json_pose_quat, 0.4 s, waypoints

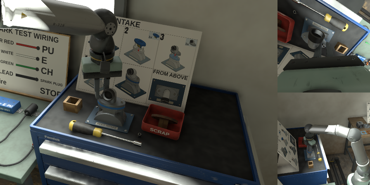R 461 -241 98, 0 0 -100, -51 86 0, 15. Camera -94 -447 522, 81 13 -57, 23 -97 11
{"arm": {"position": [0.461, -0.241, 0.098], "rotation": [0.002, -0.262, 0.965, 0.000], "gripper": 0.015}}

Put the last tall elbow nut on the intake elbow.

{"arm": {"position": [0.476, -0.240, 0.131], "rotation": [0.002, -0.296, 0.955, 0.001], "gripper": 0.018}}
